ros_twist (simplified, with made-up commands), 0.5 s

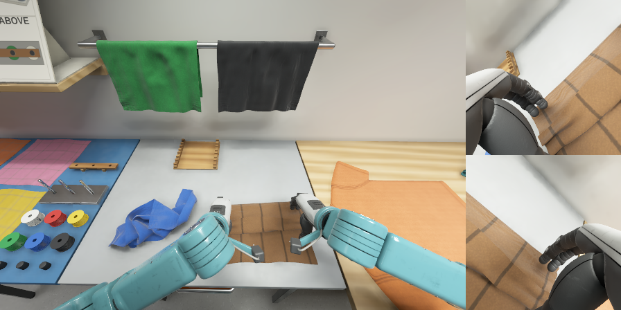R 406 -182 804, 5 0 -100, 100 0 5, 72, tips 15 3 125, 21 90 126, 4 90 126. L 393 25 804, 5 0 -100, -100 1 -5, 72, tips 15 -3 124, 21 -90 125, 4 -90 126. Base. Head 0 45. Camera 180 0 1290, 71 0 -71, 0 -100 0

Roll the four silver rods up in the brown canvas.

right_twist: {linear: {x: 0.046, y: 0.000, z: -0.001}, angular: {x: 0.00, y: 0.06, z: -0.01}}
right_gripper: {position: 0.089}
right_thumb: {thumb_x: 0.000, thumb_y: -0.012, thumb_z: 0.000}
right_index: {index_x: 0.000, index_y: 0.014, index_z: 0.000}
right_middle: {middle_x: 0.000, middle_y: 0.014, middle_z: 0.000}
left_twist: {linear: {x: 0.045, y: -0.001, z: -0.001}, angular: {x: 0.00, y: 0.06, z: 0.00}}
left_gripper: {position: 0.090}
left_thumb: {thumb_x: 0.000, thumb_y: 0.015, thumb_z: 0.000}
left_index: {index_x: 0.000, index_y: -0.015, index_z: 0.000}
left_middle: {middle_x: 0.001, middle_y: -0.017, middle_z: -0.001}
cmd_vel: {linear: {x: 0.000, y: 0.000}, angular: {z: 0.000}}
head: {pan: 0.00, tilt: 0.00}
